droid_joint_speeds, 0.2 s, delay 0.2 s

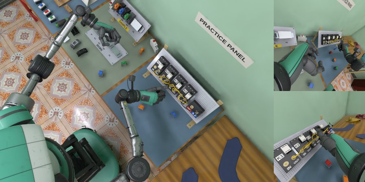R joints 89 13 -90 81 16 -96 151, 679 -33 140, 75 13 -65, 32 -93 18, 0, tips 65 96 80, 22 55 80, 5 55 84, -12 51 79, -29 49 69. L joints 79 39 -30 47 102 -93 14, 621 271 239, -37 -80 -47, -93 29 23, 12, tips 18 -28 106, 18 -66 108, 6 -44 74, -10 -40 66, -22 -39 60. Torso joints 217. Base. Camera 382 -212 1125, 19 23 -95, 77 -64 0

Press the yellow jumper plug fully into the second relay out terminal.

[0.15, -0.04, -0.33, 0.06, -0.05, 0.16, -0.25, 1.00, 0.000, 0.000, 0.000, 0.000, 0.000, 0.000, 0.000, 0.000, 0.000, 0.000, 0.000, 0.000, 0.000, 0.000, 0.000, 0.01, 0.00, 0.00, 0.01, 0.00, 0.00, 0.01, 0.88, 0.000, 0.000, 0.000, 0.000, 0.000, 0.000, 0.000, 0.000, 0.000, 0.000, 0.000, 0.000, 0.000, 0.000, 0.000, -0.004, 0.000, 0.000, 0.00]
